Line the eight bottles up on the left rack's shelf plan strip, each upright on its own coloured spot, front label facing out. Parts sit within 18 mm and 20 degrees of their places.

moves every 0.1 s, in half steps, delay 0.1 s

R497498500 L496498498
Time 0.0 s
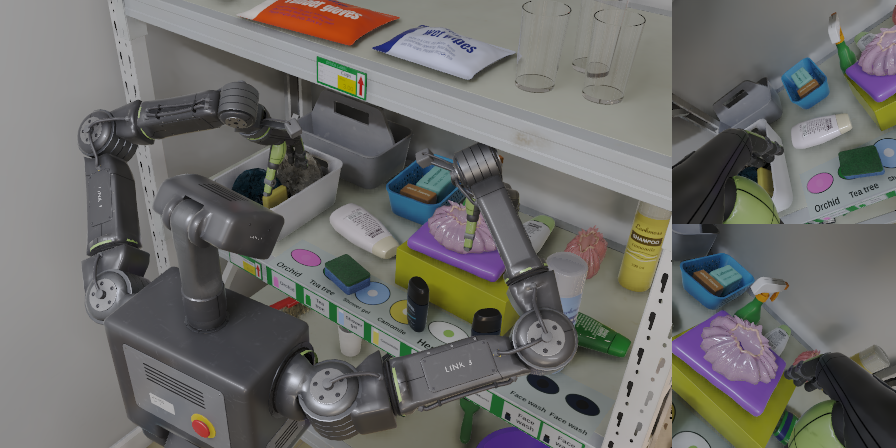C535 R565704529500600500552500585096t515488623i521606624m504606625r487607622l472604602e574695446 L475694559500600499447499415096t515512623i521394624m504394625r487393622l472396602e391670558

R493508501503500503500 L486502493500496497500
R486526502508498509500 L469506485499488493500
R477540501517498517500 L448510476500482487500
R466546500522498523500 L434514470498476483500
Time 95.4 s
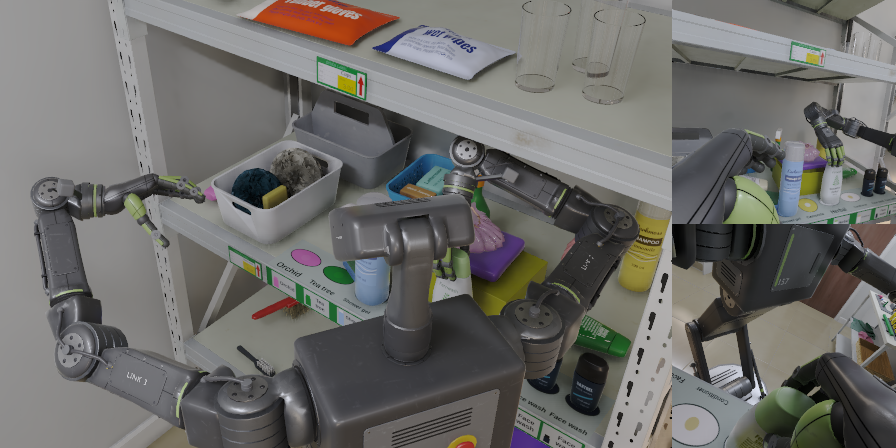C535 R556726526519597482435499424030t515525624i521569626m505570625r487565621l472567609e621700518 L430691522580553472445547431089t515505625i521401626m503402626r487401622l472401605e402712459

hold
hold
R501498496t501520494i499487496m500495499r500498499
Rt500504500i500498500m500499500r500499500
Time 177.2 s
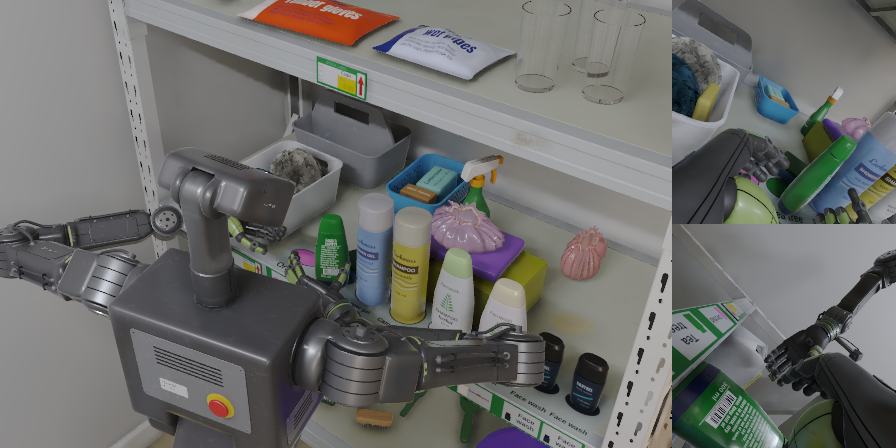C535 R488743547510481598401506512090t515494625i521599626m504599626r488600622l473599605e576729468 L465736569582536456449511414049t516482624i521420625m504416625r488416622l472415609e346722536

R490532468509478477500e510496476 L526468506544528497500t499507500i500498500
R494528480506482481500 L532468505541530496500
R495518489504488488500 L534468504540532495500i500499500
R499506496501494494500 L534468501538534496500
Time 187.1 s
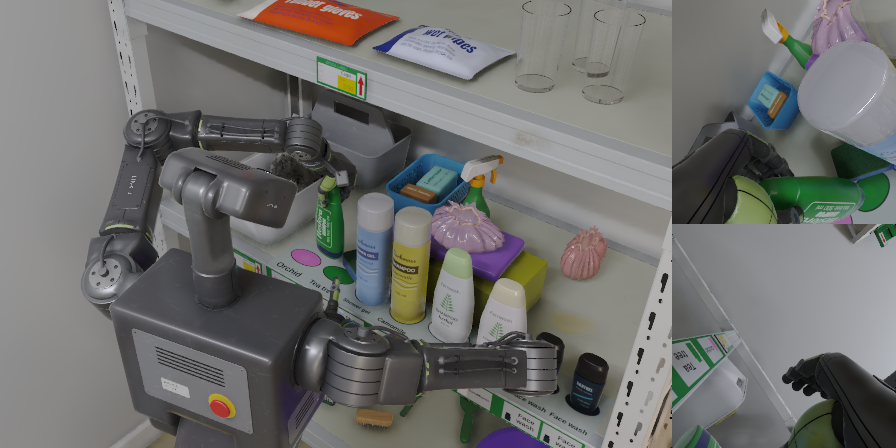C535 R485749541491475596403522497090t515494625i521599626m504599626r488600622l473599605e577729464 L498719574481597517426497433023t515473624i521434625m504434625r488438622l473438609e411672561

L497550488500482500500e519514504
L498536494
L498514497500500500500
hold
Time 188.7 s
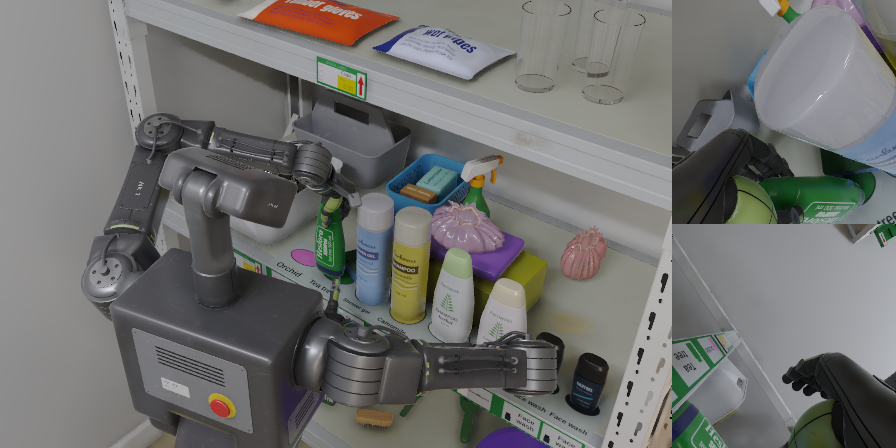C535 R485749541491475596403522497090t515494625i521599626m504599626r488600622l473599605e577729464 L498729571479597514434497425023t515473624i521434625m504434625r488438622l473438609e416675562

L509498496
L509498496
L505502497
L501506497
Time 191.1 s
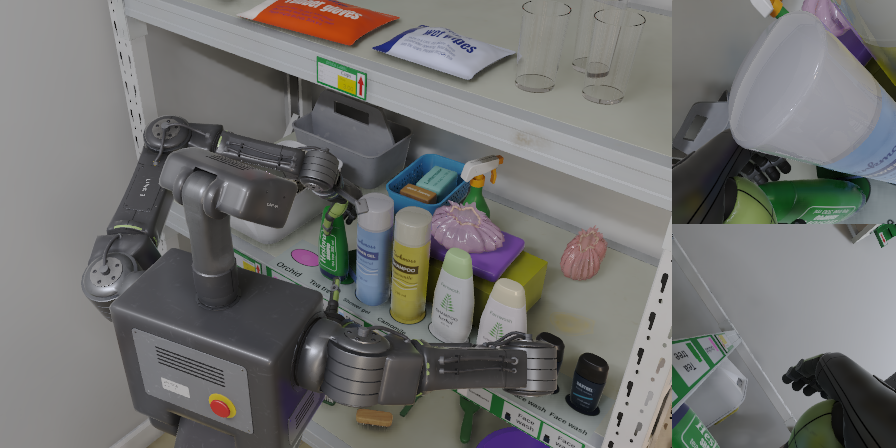C535 R485749541491475596403522497090t515494625i521599626m504599626r488600622l473599605e577729464 L501731571478596515434497425048t515485624i521422625m504422625r487422622l473420609e419676562

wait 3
R502490499491496504500t500499500i500502500m500502500r500501500l500502499 L501478494
R506482498481492508500 L506454491
R509474496472490512500 L510434486
R513468494466488514500 L507428488500498500500
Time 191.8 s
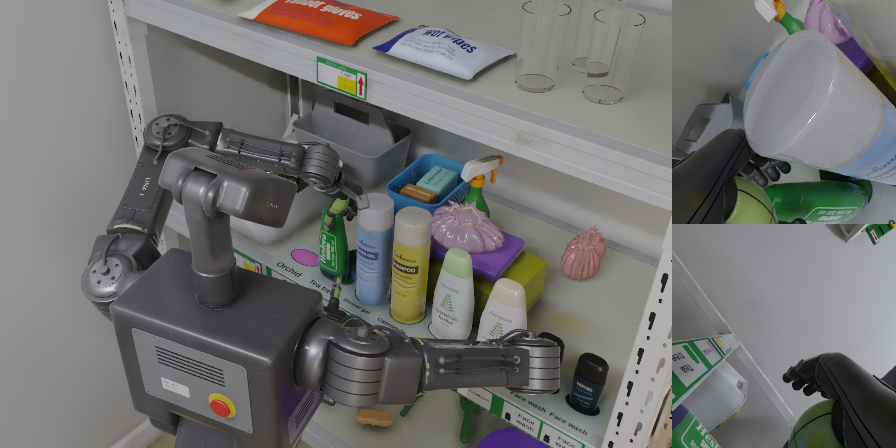C535 R486747541488484598402518491092t515493625i521601625m504600626r488600622l473601604e580723462 L502725570478596515434497425047t515484625i521422625m504422625r487422622l473420609e420673560

R516462492458486516500 L485440506500490500500
R517460489454486517500 L462460526499480503500e483478492
R516458484451488517500 L450482534499476503500
R518456480451488517500 L454498529498480504500
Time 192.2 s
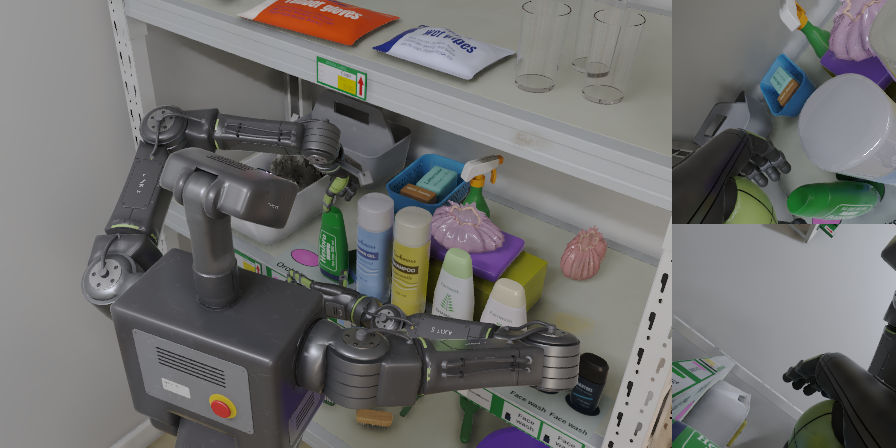C535 R489741539478513597403502477092t515493625i521601626m504601626r488600622l473601604e583711455 L498715572476596512442496419047t515484625i521422625m504422625r487422622l473420609e418668559

R518454473452490518500 L471504515
R521454467452490518500
R522450461452490518500e505476461
R522448458453490520500e501484458
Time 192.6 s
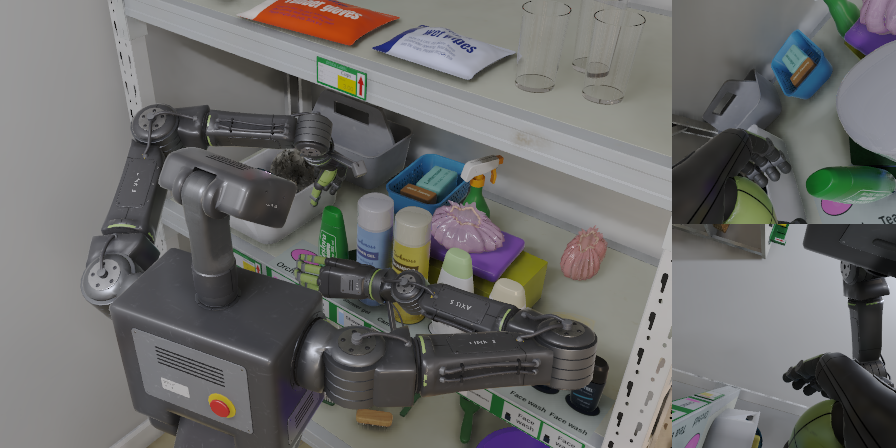C535 R494733532467543584406480473092t515493625i521601626m504601626r488600622l473601604e585704446 L493715575474596510447494415047t515484625i521422625m504422625r487422622l473420609e416669559

R520448455453490520500
R518444452453488520500
R518442452453486520500 L496500501
R518438449454486522500
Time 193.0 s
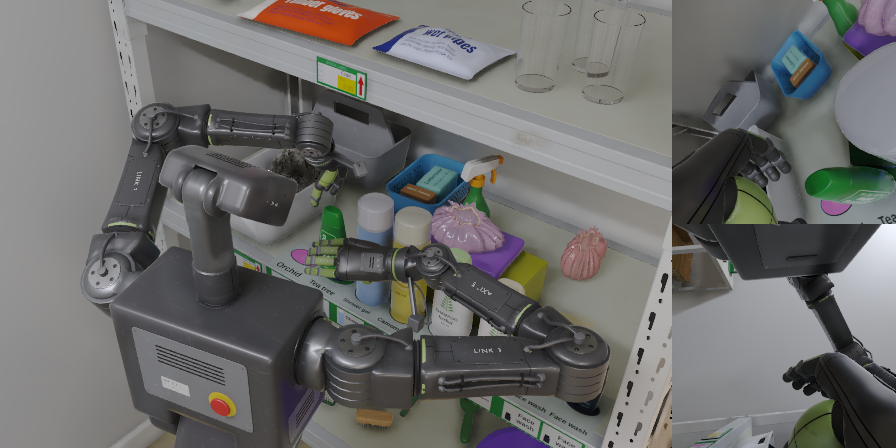C535 R498723521453564561412458476092t515493625i521601626m504601626r488600622l473601604e585700438 L494715575473596510447494415047t515484625i521422625m504422625r487422622l473420609e416668559

R519436443456484520500
R520432440456482520500
R520430440457482522500
R519430439457480522500
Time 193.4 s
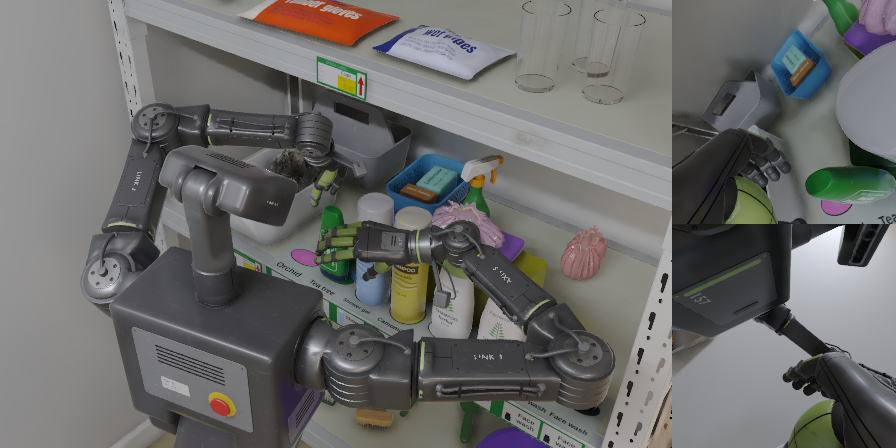C535 R502711510439571536421441483092t515493625i521601626m504601626r488600622l473601604e584698434 L494715575473596510447494415047t515484625i521422625m504422625r487422622l473420609e416668559

R519432439460478520500
R518438444465478516500
R515448454472482512500
R510460464480486509500
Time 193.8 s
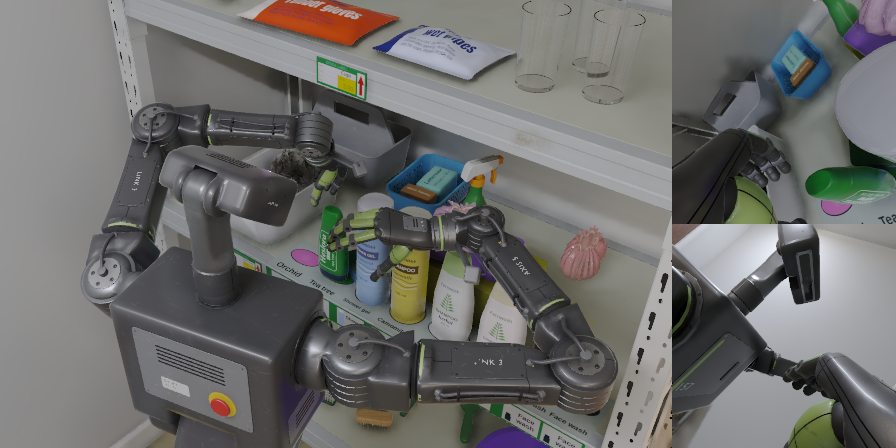C535 R507695495425567502433426492092t515493625i521601626m504601626r488600622l473601604e584697431 L494715575473596510447494415047t515484625i521422625m504422625r487422622l473420609e416668559

R504478481489492505500
R498492494
hold
hold
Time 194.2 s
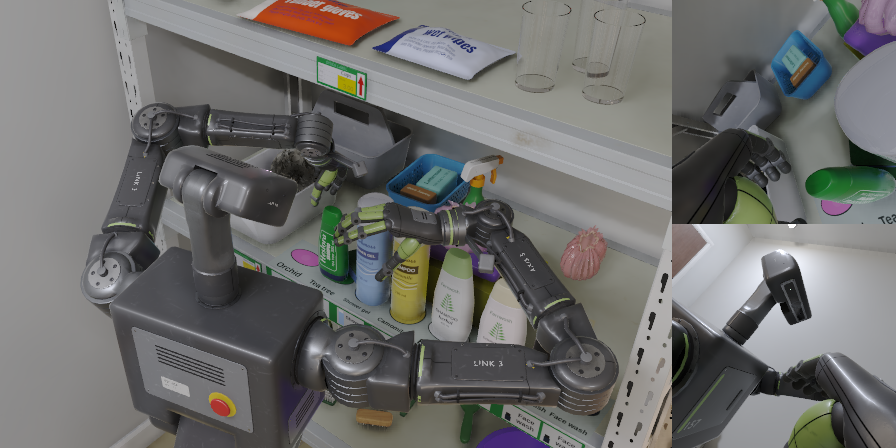C535 R509691491424564494436423495092t515493625i521601626m504601626r488600622l473601604e584697431 L494715575473596510447494415047t515484625i521422625m504422625r487422622l473420609e416668559

hold
hold
R494500499
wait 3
B503502501
B512506504
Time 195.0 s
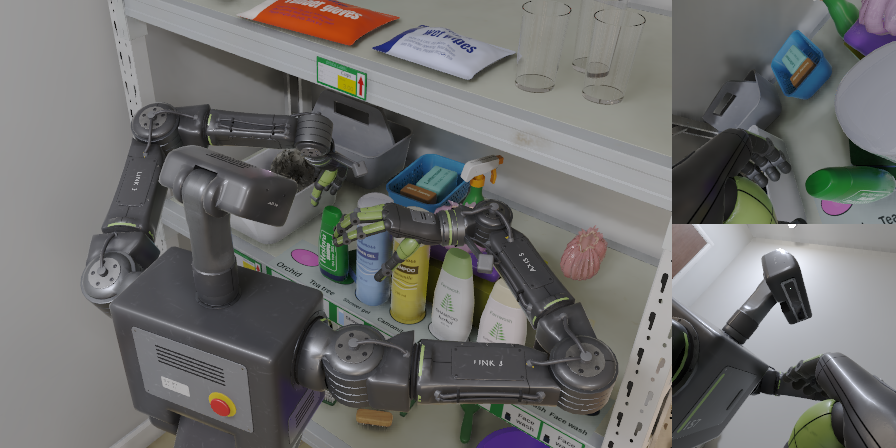C535 R508691491424564494436423494092t515493625i521601626m504601626r488600622l473601604e584697431 L494715575473596510447494415047t515484625i521422625m504422625r487422622l473420609e416668560

B525513509
R496500512 B536519513
B544524516
B547525517
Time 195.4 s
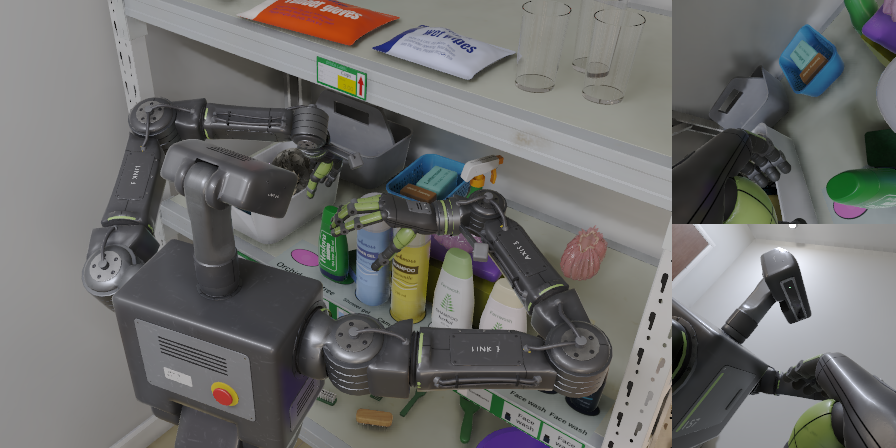C535 R507691505424564492436423492092t515493625i521601626m504601626r488600622l473601604e584697453 L489715588473596510450495414047t515484625i521422625m504422625r487422622l473420609e411668574

B545524517
B538521514
B528516510
B516509506
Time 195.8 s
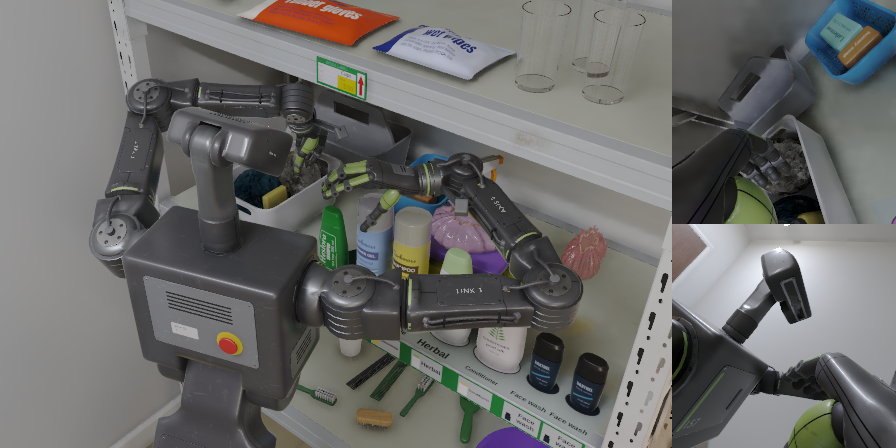C535 R503692529424564488437423490092t515493625i521601626m504601626r488600622l473601604e583697472 L482716612473596507454494412047t515484625i521422625m504422625r487422622l473420609e406668588

hold
hold
hold
hold
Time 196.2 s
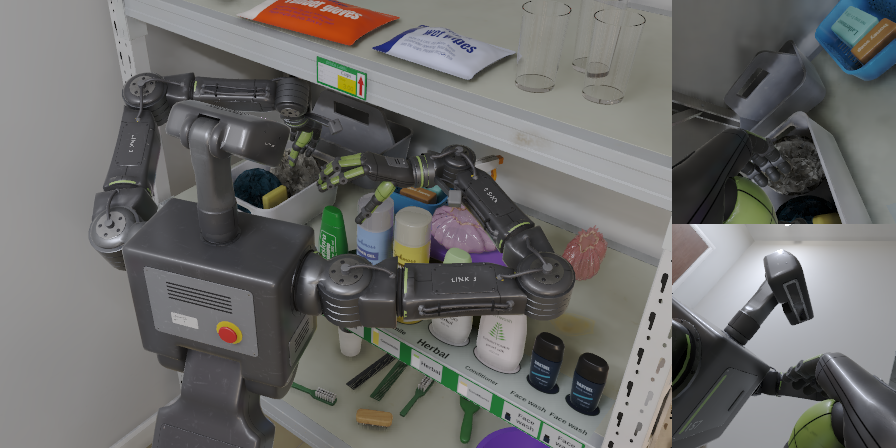C535 R502691532424564488437423489092t515493625i521601626m504601626r488600622l473601604e583697478 L480715614473596508454494411047t515484625i521422625m504422625r487422622l473420609e404668592

hold
hold
hold
hold
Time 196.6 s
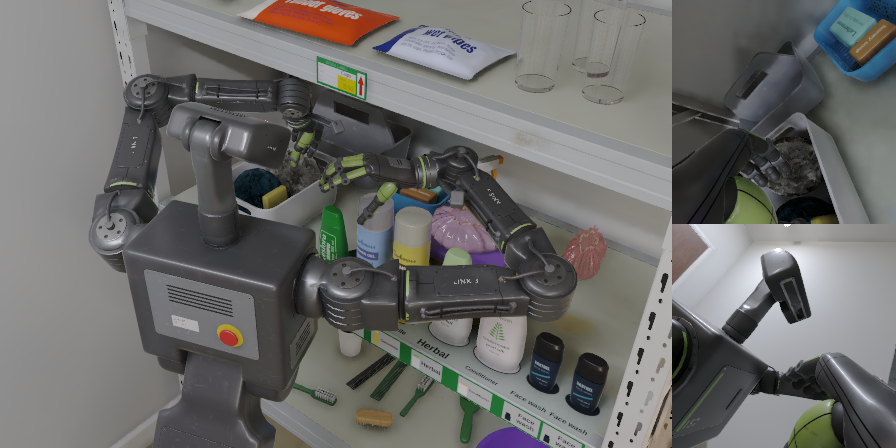C535 R502692533424564488437423489092t515493625i521601626m504601626r488600622l473601604e583697479 L481715615473596508454494411047t515484625i521422625m504422625r487422622l473420609e404668593

hold
hold
L483500514500492500500t500510500i500490500m500490500r500489500l500490499
L466502533501484497500t500518500i500482500m500482500r500482500l500485498
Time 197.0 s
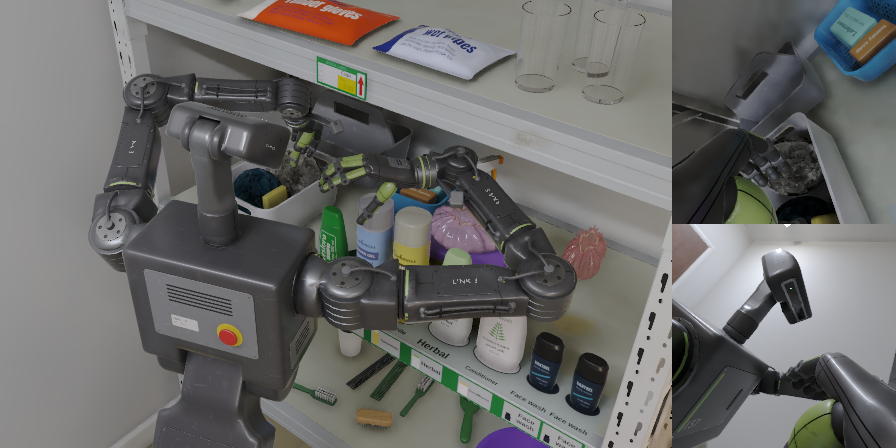C535 R502691532424564488437423489092t515493625i521601626m504601626r488600622l473601604e583697478 L481715614473596508454494411047t515484625i521422625m504422625r487422622l473420609e404668593

L451504548501476497500
L442502556501470497500
L434502563502464496500l500497499
L428504568504460495500e469508502
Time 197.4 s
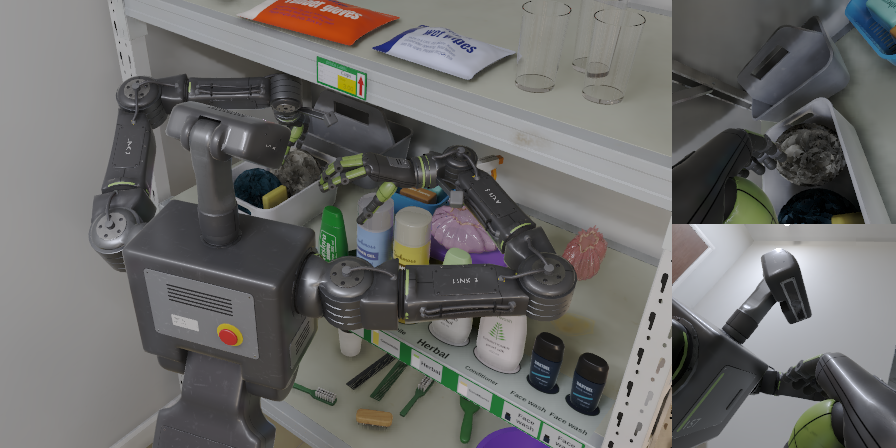C535 R502692533424564488437423489092t515493625i521601626m504601626r488600622l473601604e583697479 L472716624473596503470495405082t514501625i521405625m504405626r487404622l473405607e399670594

L425506570506458494500e469508502
R497498499 L425506570506458494500e471512502
L423510571507458492500e474516503
L424514568508458491500e477518504
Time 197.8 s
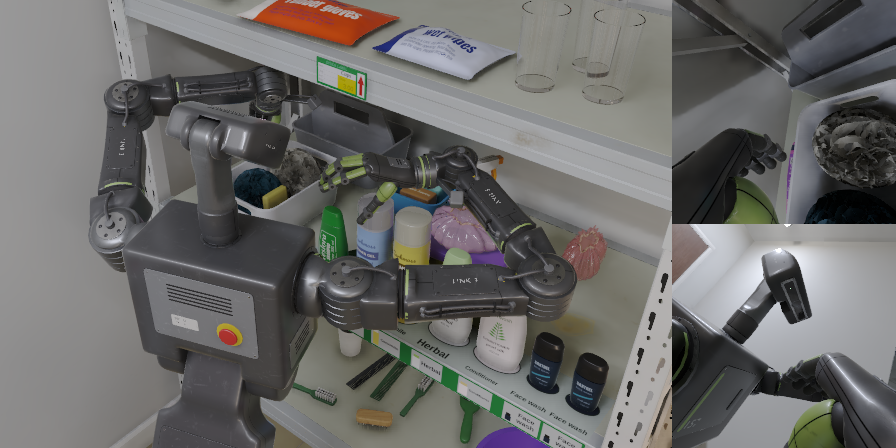C535 R502692533424564488437423489092t515493625i521601626m504601626r488600622l473601604e583697478 L455718641478597499504499400083t514502625i521404625m504404625r487404622l473403606e391673594

L425520566508456491500e480520505
L428526564507454489500e485524506
L433540561508454486500e489530509
L443552553506454483500e492536509
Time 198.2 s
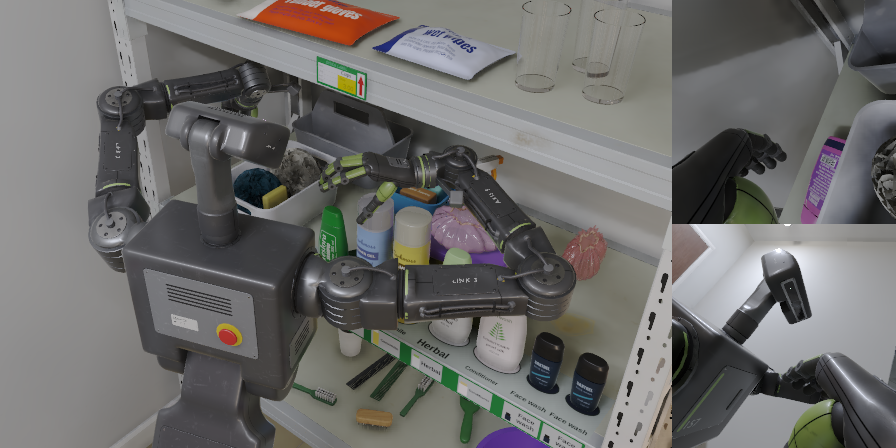C535 R502691533424564488437423489092t515493625i521601626m504601626r488600622l473601604e583697478 L442722654485599498532503405083t514502625i521404625m504404625r487404622l473403606e388676595

L457562545506456478500e494540510
L468568537505458476500e500542512
L481564527503462477500
L492558518501466477500
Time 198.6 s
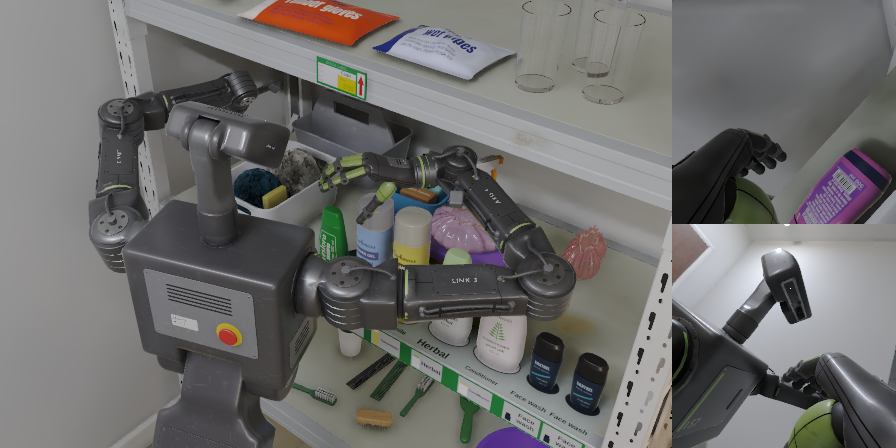C535 R502691533424564488437423489092t515493625i521601626m504601626r488600622l473601604e583697478 L432737666503600499565497424083t514502625i521404625m504404625r487404622l473403606e387687598

L497546511501474481500
L499534507501480486500
L499516503
L499504498499496498500
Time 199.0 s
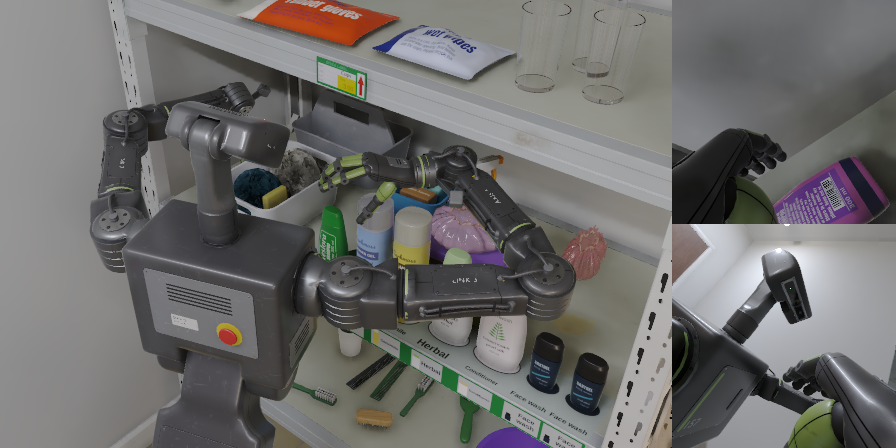C535 R502692533424564488437423489092t515493625i521601626m504601626r488600622l473601604e583697478 L432746668515599500576489436083t514502625i521404625m504404625r487404622l473403606e387691599

hold
hold
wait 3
L501498497
hold
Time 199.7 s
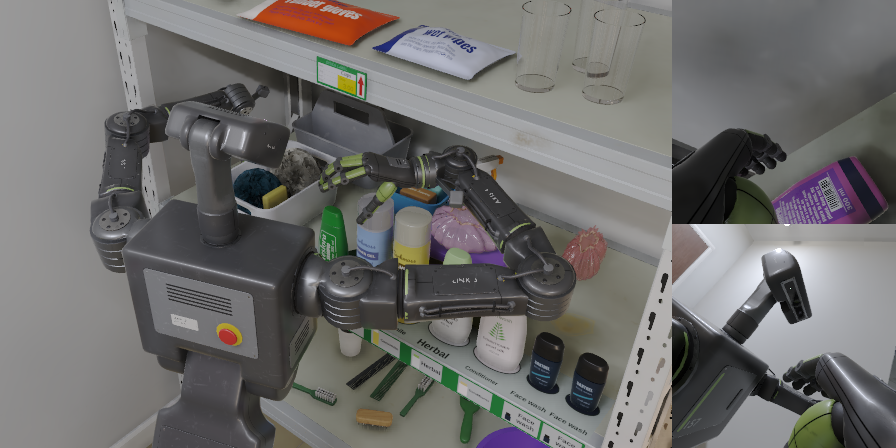C535 R502692533424564488437423489092t515493625i521601626m504601626r488600622l473601604e583697478 L432747668516599500577488437083t514502625i521404625m504404625r487404622l473403606e388692599

hold
hold
L502514499501502497500
L507532501501504497500
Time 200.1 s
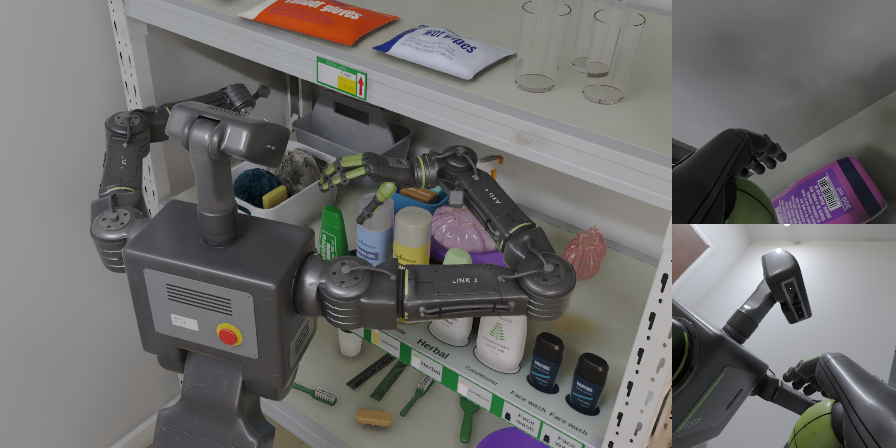C535 R502692533424564488437423489092t515493625i521601626m504601626r488600622l473601604e583697478 L433747668516599500577488437083t514502625i521404625m504404625r487404622l473403606e388692599

L512546500500506500500
L514548501500506500500
L514540501500506500500e515516503
L512528500502506499500e510508501
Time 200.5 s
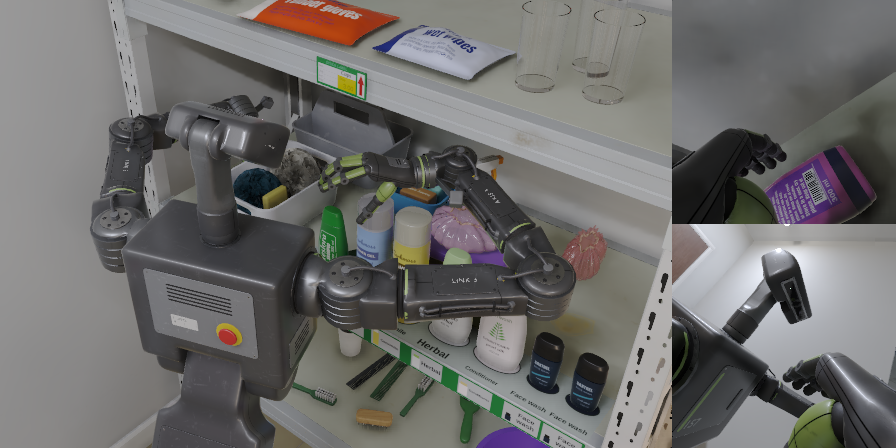C535 R502692533424564488437423489092t515493625i521601626m504601626r488600622l473601604e583697478 L435756669516599500574487435083t514502625i521404625m504404625r487404622l473403606e389696599

L506514499
hold
hold
hold
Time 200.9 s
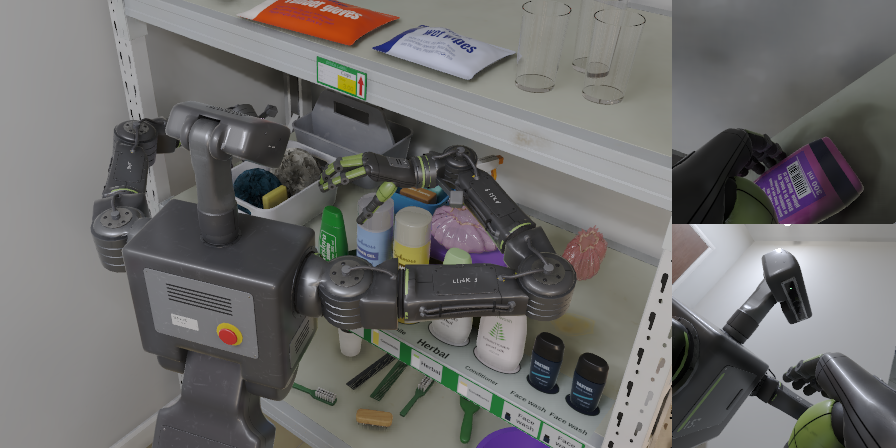C535 R502692533424564488437423489092t515493625i521601626m504601626r488600622l473601604e583697478 L437760669517599500573487432083t514502625i521404625m504404625r487404622l473403606e391697600

L497498499
L497504499
L499508498499498503500
L499508498
L499506498500500500500
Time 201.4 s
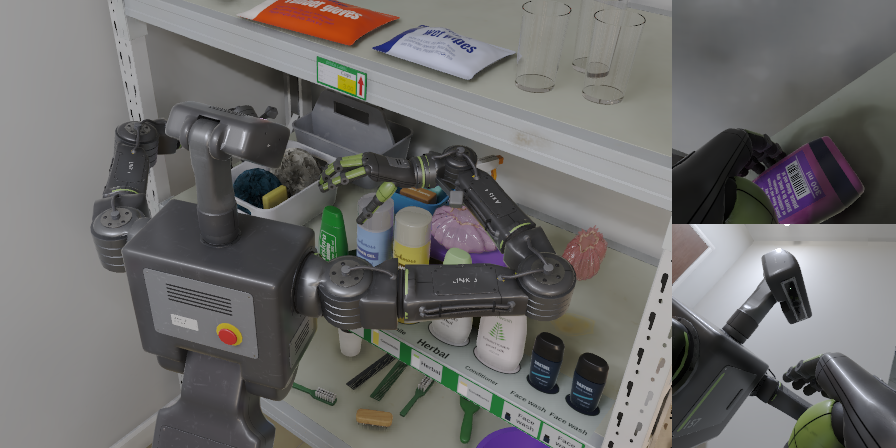C535 R502692533424564488437423489092t515493625i521601626m504601626r488600622l473601604e583697478 L437762669516599499573488433083t514502625i521404625m504404625r487404622l473403606e392698600

L499506498
L498504497
L498504497
hold
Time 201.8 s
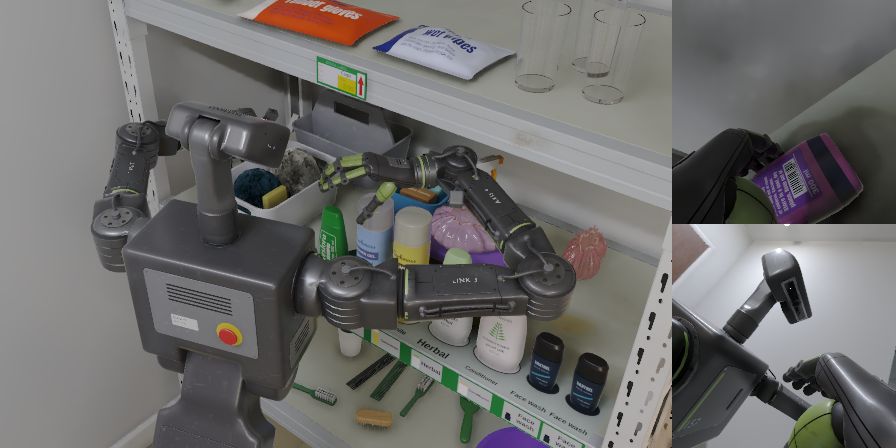C535 R502692533424564488437423489092t515493625i521601626m504601626r488600622l473601604e583697478 L437763669516599499573488433083t514502625i521404625m504404625r487404622l473403606e391699600

hold
Lt501495500i500506500m500506500r500506500l500505502
Lt501489500i500512500m500512500r500512500l500511503
Lt500489500i500512500m500512500r500512500
L499498498t500489500i500498500r500511500l500507501
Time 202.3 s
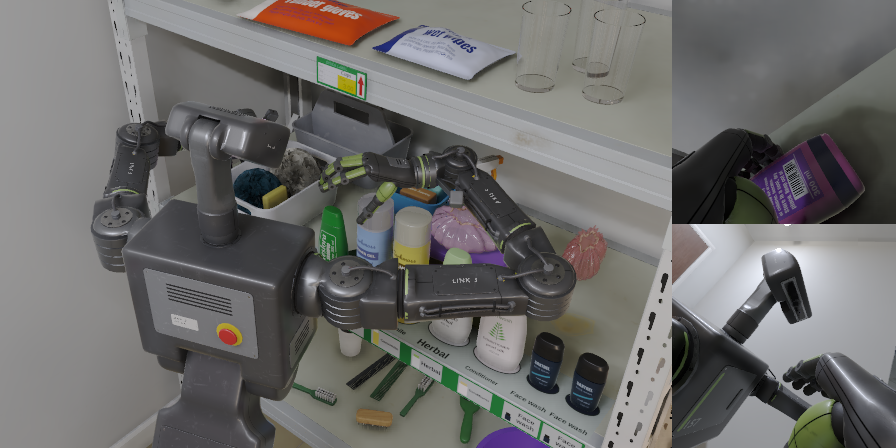C535 R502692533424564488437423489092t515493625i521601626m504601626r488600622l473601604e583697478 L437763669516599500573488433068t515496624i521412625m504412625r487414622l473413609e391699600

Lt500491500i500503500m500501500r500501500l500501500
Lt501472498i499514500m500505499r500502500
Lt502456491i499524498m501511498r501505499
Lt502453489i499525497m501513498r501506499
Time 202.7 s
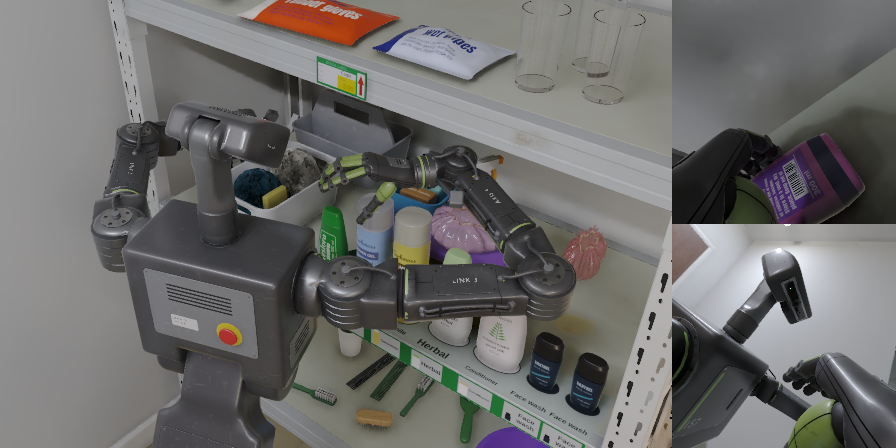C535 R502692533424564488437423489092t515493625i521601626m504601626r488600622l473601604e583697478 L437763669516599499573488433065t516492625i521412626m504412625r487414622l473415609e391699600

Lt502453487i499528496m501516497r501507499l500502500
L497492499i500529496m501517498l500503500
L499488498
L499498498r501508500l500502500
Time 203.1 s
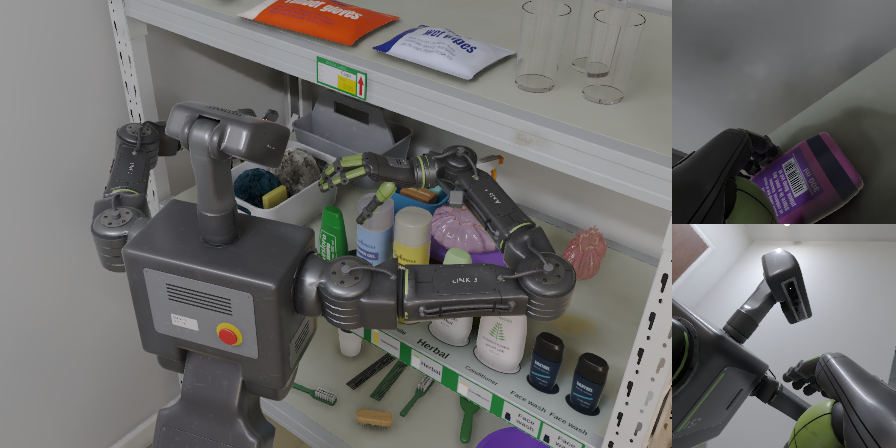C535 R502692533424564488437423489092t515493625i521601626m504601626r488600622l473601604e583697478 L437763669516599499573488433063t516491625i521412625m504413625r487414621l473416609e391699600

hold
hold
Li499528496m500516497l500503500
hold
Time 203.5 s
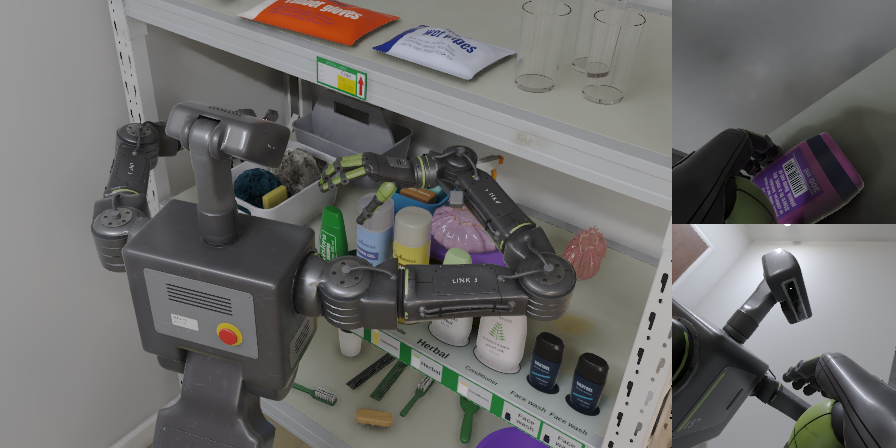C535 R502692533424564488437423489092t515493625i521601626m504601626r488600622l473601604e583697478 L437763669516599500573488433063t516491624i522413625m504413625r488415622l473417609e391699600

hold
L497490499
L496482498t500454487l500501500
hold
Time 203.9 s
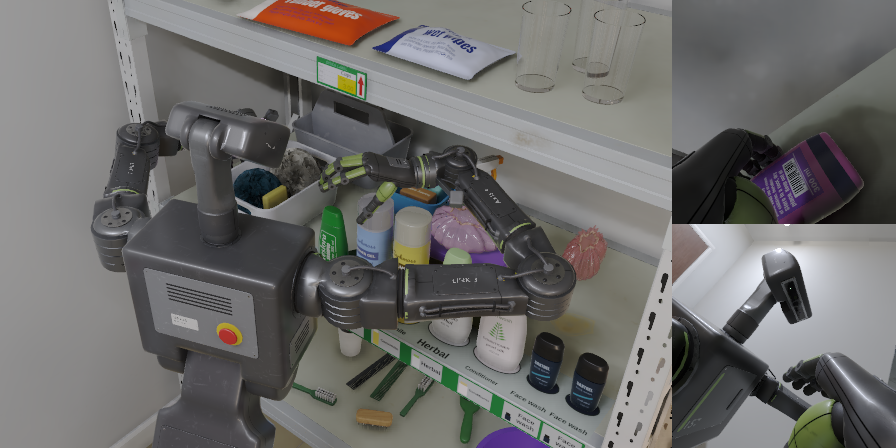C535 R502692533424564488437423489092t515493625i521601626m504601626r488600622l473601604e583697478 L437762669516599499573488433063t517491624i521413625m504413625r488415622l473417609e391699600

hold
L499492498
hold
L499490498
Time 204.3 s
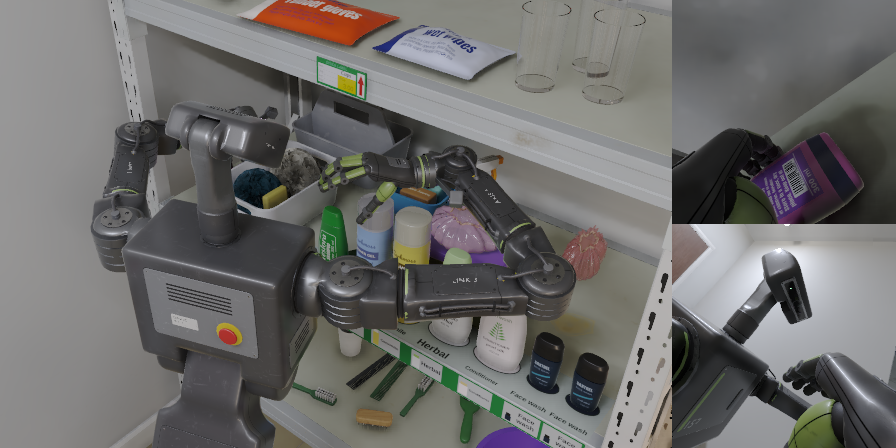C535 R502692533424564488437423489092t515493625i521601626m504601626r488600622l473601604e583697478 L437761669516599499573488433063t516491624i521413625m504413625r488415622l473417609e391698600

L498474497
L496454498
L489444501502512503500
L481448504503528505500
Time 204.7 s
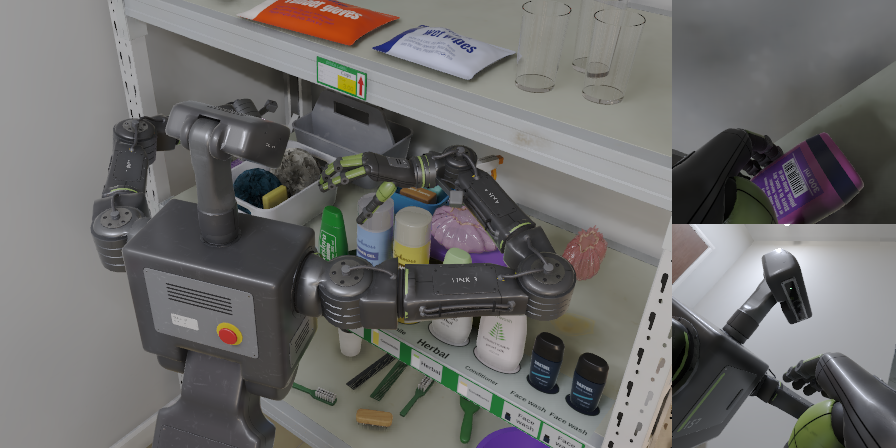C535 R502692533424564488437423489092t515493625i521601626m504601626r488600622l473601604e583697478 L437755669516599500573488432063t516491624i521413625m504413625r488415622l473417609e391696600

L476460507504540507500
L474478508508548509500e458488491
L478488506509550511500e456490488
L481492504509552511500t499454487l501501500
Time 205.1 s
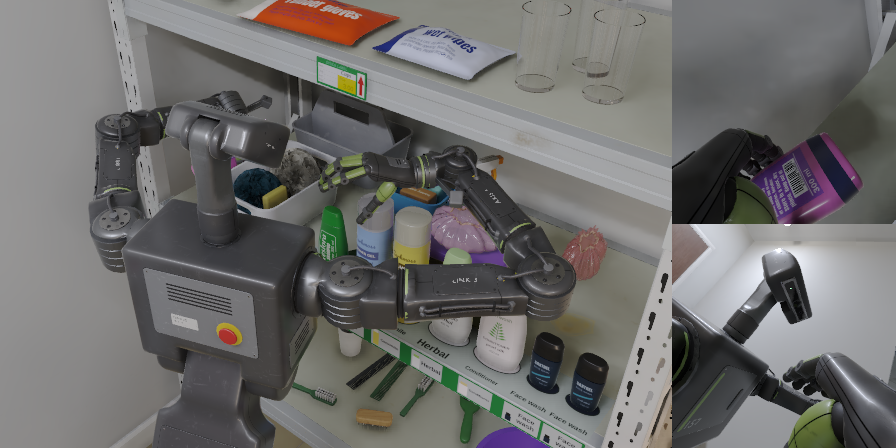C535 R502691533424564488437423489092t515493625i521601626m504601626r488600622l473601604e583697478 L431749671508600500545497411063t516491624i521413625m504413625r488415622l473417609e380692597

L485492502510550510500
L486492503513550511500
L489490501516550512500
L493492499516548512500
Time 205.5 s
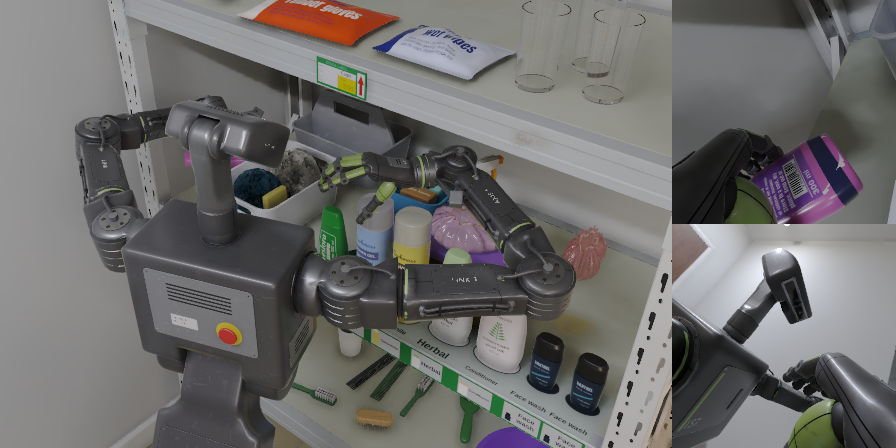C535 R502692533424564488437423489092t515493625i521601626m504601626r488600622l473601604e583697478 L429748673501600506513506401063t515492624i521413625m504413625r488415622l473417609e373693595

L495490498518546511500e466500485
L496488498520546511500e465500483
L497484495521546513500e464502481
L499484494523546512500e467504482
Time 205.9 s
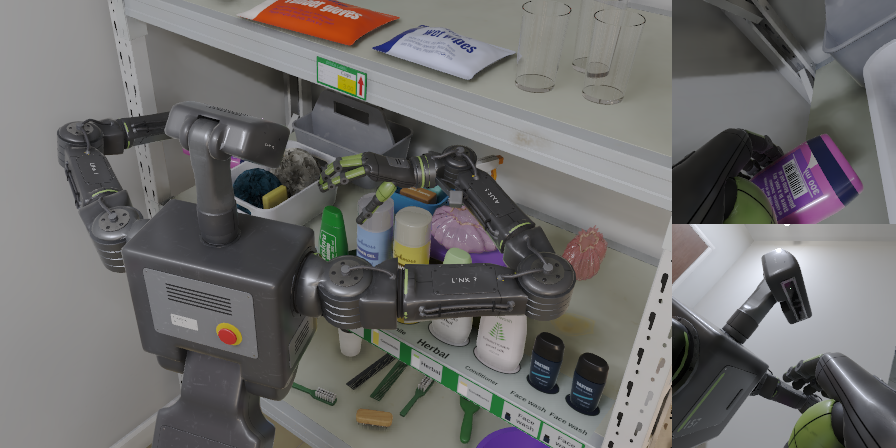C535 R502691533424564488437423489092t515493625i521601626m504601626r488600622l473601604e583697478 L428747673497598521477520405063t515492624i521413625m504413625r488415622l473417609e364693591

L498484492526544513500e466506480
L498482492527544515500e469508481
L495478491528542514500e467502478
L494480490530540513500
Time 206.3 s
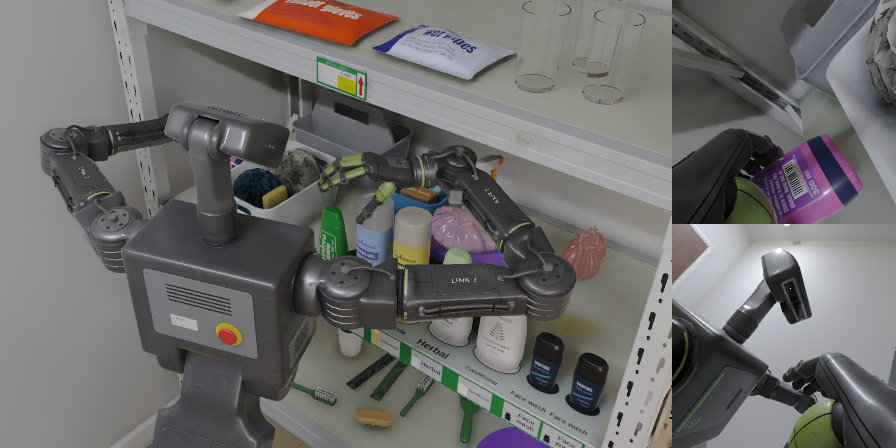C535 R502691533424564488437423489092t515493625i521601626m504601626r488600622l473601604e583697478 L427743673498590543442534426063t515492624i521413625m504413625r488415622l473417609e355695586

L493480488531540515500
L492482486531538515500
L491480484534538515500t502453487r500507499l500502501
L491484480534536515500
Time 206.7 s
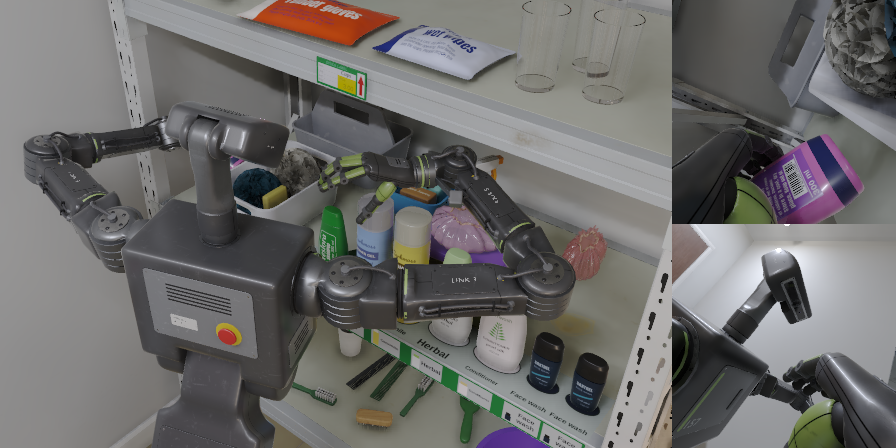C535 R502692533424564488437423489092t515493625i521601626m504601626r488600622l473601604e583697478 L426739671504577564420540456063t515492624i521413625m504413625r488415622l473416609e348696580

L492484477534536515500l500503501
L490486474534536515500
L489486472537534516500
L488490470537534516500
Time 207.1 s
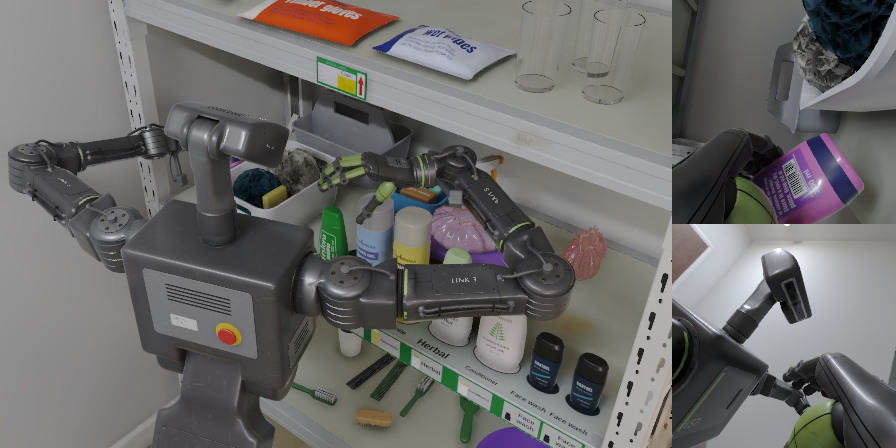C535 R502692533424564488437423489092t515493625i521601626m504601626r488600622l473601604e583697478 L424736667515559579408537489063t515492624i521413625m504413625r487415621l473417609e342698574

L486492467536534514500
L483494466536534514500
L482498464537534516500
L479502463537534516500
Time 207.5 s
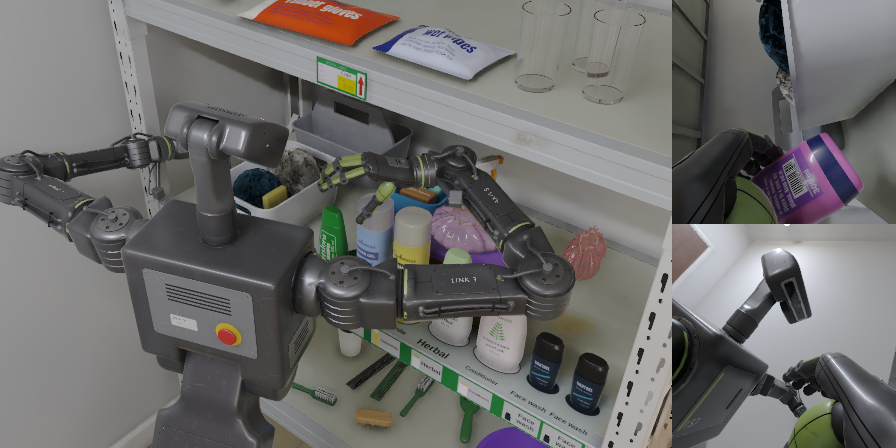C535 R502691533424564488437423489092t515493625i521601626m504601626r488600622l473601604e583697479 L421734660531538587406525522063t516492624i521413625m504413625r487415621l473417609e337701568

L475508464537534516500
L469514465538532515500
L466526469536530514500
L466538476530526513500
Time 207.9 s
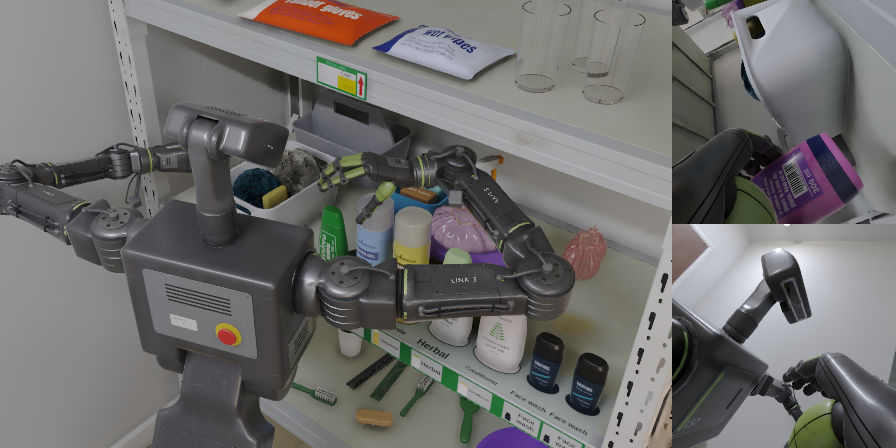C535 R502691533424564488437423489092t515493625i521601626m504601626r488600622l473601604e583697479 L415737653548518586413505548063t516491624i521413625m504413625r487415621l473417609e334703564

L478544485518516508500
L492544493
L501526497502502499500
hold
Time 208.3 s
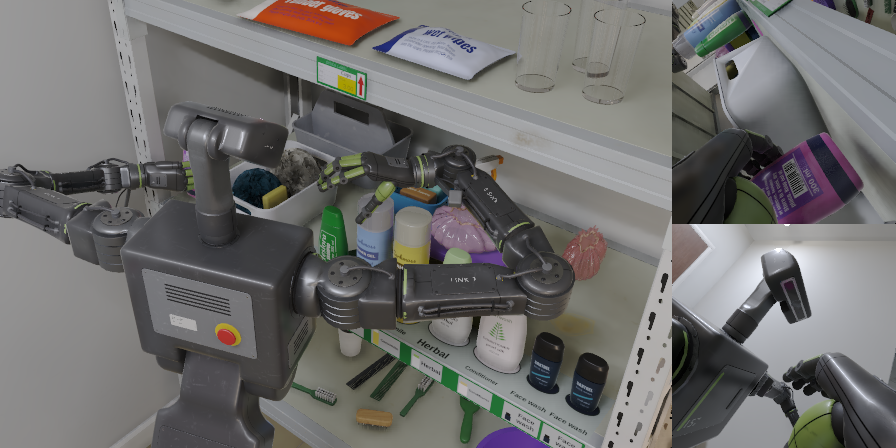C535 R502692533424564488437423489092t515493625i521601626m504601626r488600622l473601604e583697479 L412746652555512583417498555063t516491624i521413625m504413625r487415621l473417609e335705565

L501496497
hold
hold
hold
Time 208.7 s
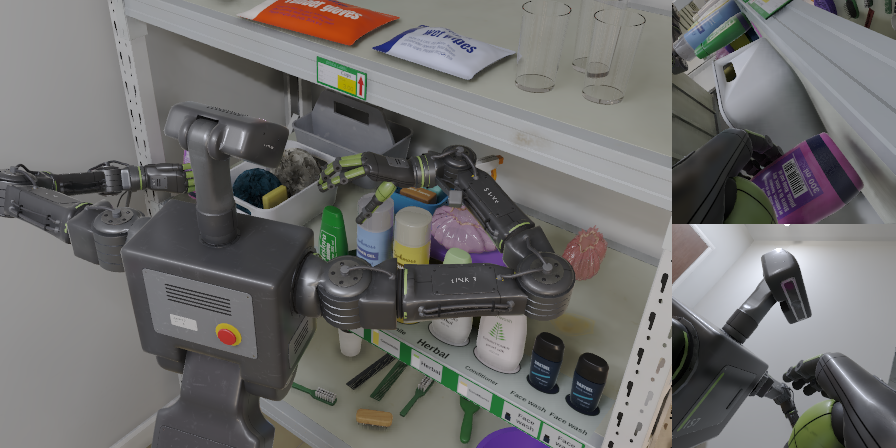C535 R502691533424564488437423489092t515493625i521601626m504601626r488600622l473601604e583697479 L412746651555512583417498555063t516491624i521413625m504413625r487415621l473417609e335705565

L502496499
L503496498
hold
hold
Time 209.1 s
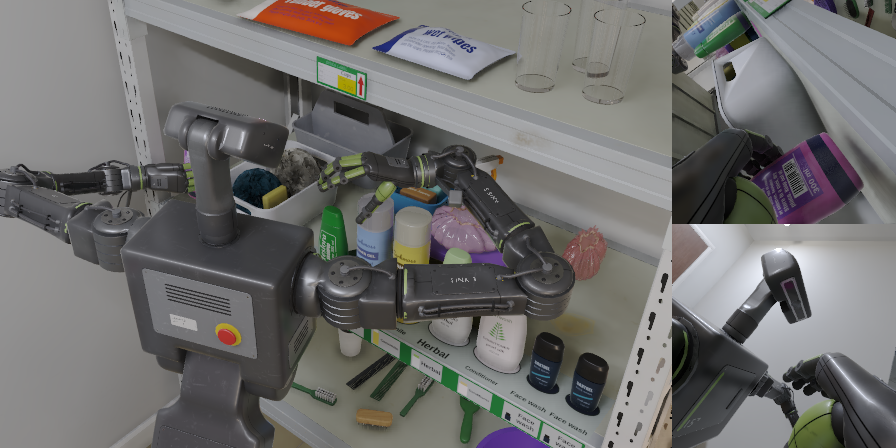C535 R502692533424564488437423489092t515493625i521601626m504601626r488600622l473601604e583697479 L412746652555512583417498555063t516491624i521413625m504413625r487415621l473417609e335705565

Lt500454487l501502500
hold
L501498497
L502500496504500500500
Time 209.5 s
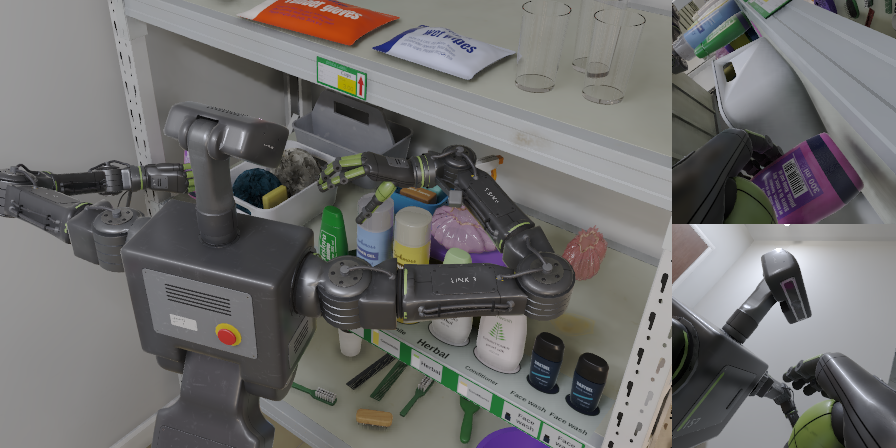C535 R502691533424564488437423489092t515493625i521601626m504601626r488600622l473601604e583697479 L412746652555512583417498555063t516491624i521413625m504413625r487415621l473417609e335705565

L504502495
L502506496
L501508497
L501508497
